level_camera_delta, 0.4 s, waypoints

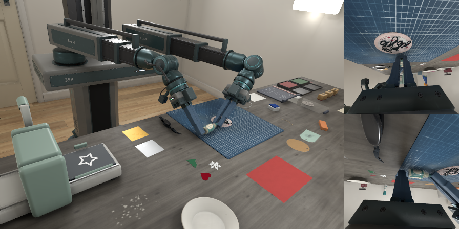R 122 371 585, 52 70 -49, 69 0 73, 0. L 192 373 651, -50 70 -51, 71 0 -70, 8. Camera 1154, 4 48 88, 100 -9 0

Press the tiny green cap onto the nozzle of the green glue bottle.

R480500479500500500530 L500499500500500500522
